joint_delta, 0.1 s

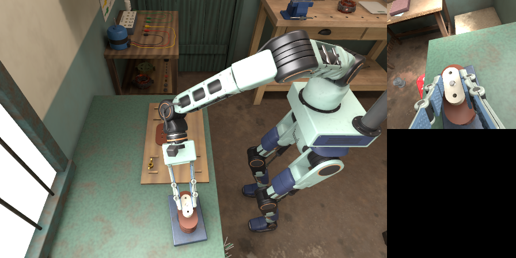R joints -39 62 -37 87 -91 -80 -136, 526 345 130, -15 74 -66, 98 17 -4, 31. Torso joints 412. Base. Camera 533 640 814, -4 -65 -76, -100 2 3

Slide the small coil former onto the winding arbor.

R501517498494513494493488 T501 B500500500
